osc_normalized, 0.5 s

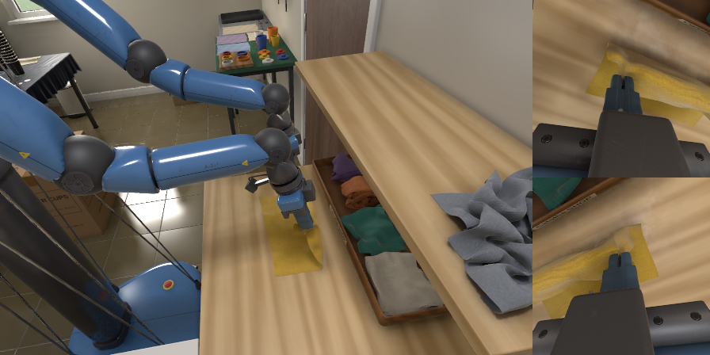R 632 -166 140, 29 -7 -95, -26 -97 -1, 2. L 636 44 139, 14 2 -99, 20 -98 1, 2. Base. Camera 515 -605 668, 6 76 -65, 99 -14 -8

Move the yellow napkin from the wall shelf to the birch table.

[-0.081, 0.028, -0.132, -0.009, -0.010, 0.075, 1.00, -0.104, 0.023, -0.135, -0.008, 0.018, -0.057, 1.00, 0.000, 0.000, 0.000]
